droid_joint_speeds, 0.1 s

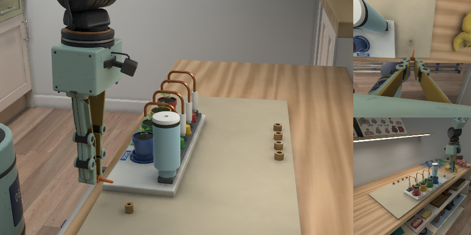R joints 48 14 135 -6 32 -17, 337 -371 960, -5 -3 -100, -44 -90 5, 13. Torso joints 31. Base. Camera 347 -1257 1412, 16 91 -37, 98 -17 -1

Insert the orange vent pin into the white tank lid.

[-0.38, -0.04, -0.36, -0.51, 0.83, 0.30, 0.96, 0.000, 0.000, 0.000, 0.00]
